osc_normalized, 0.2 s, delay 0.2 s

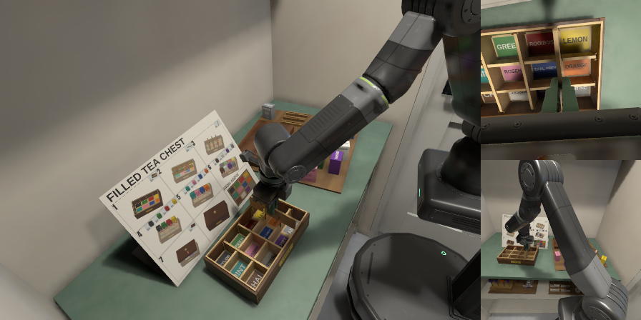R 536 330 99, 7 -1 -100, -18 -98 0, 4. Base. Camera 348 755 667, 41 -65 -64, -89 -45 -11

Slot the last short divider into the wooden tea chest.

[0.009, -0.004, -0.076, 0.008, 0.030, 0.000, 1.00, 0.000, 0.000, 0.000]
